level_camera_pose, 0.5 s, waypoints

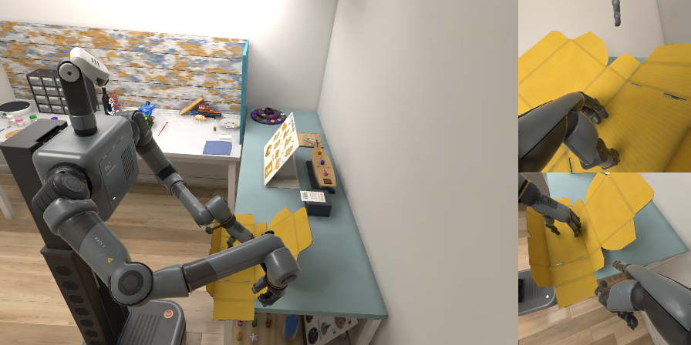R 44 829 541, -57 80 -17, 59 55 60, 0, tips 39 71 103, 33 144 96, 6 30 77, -12 25 75. L -9 959 835, 0 100 -1, -96 0 29, 57, tips 16 -11 124, 27 -85 125, 6 -84 124, -16 -86 121. Base. Camera 1838, 4 56 83, 100 -7 0
R511707385443580483559555560000t500500500i500500500m500500500r500500500 L498740459500600499404500529057t500500500i500500500m500500500r500500500 B500500500

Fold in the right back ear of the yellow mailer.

R515728395446581478551552568002m500505493r500504492 L497742459500600499404500528060t501502500i500501500m500499501r500501500
